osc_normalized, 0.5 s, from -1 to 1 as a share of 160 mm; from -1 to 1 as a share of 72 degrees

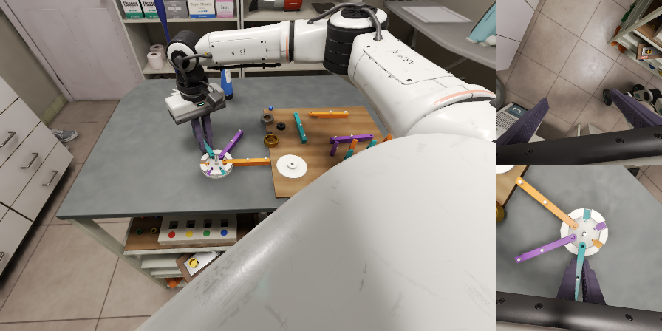R 539 -262 27, 0 0 -100, 16 99 0, 11. L 388 483 222, 0 0 -100, 0 -100 0, 128. Base. Head -42 50. Camera 127 -52 475, 47 -43 -77, -67 -74 0

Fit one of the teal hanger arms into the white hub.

[-0.002, 0.000, -0.068, 0.000, 0.000, 0.000, 0.61, 0.000, 0.000, 0.000, 0.000, 0.000, 0.000, -1.00, 0.000, 0.000, 0.000, 0.000, 0.000]
